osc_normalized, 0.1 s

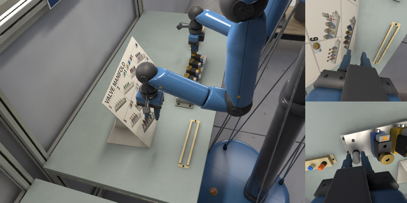R 426 -217 70, 0 0 -100, -26 97 0, 30. L 333 310 140, 1 0 -100, -95 -32 -1, 33. Base. Camera -110 828 953, 44 -52 -73, -82 -56 -9

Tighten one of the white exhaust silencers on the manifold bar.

[0.000, 0.000, 0.000, 0.000, 0.000, 0.000, 0.24, 0.000, 0.000, 0.000, 0.000, 0.000, 0.000, 0.31, 0.000, 0.000, 0.000]
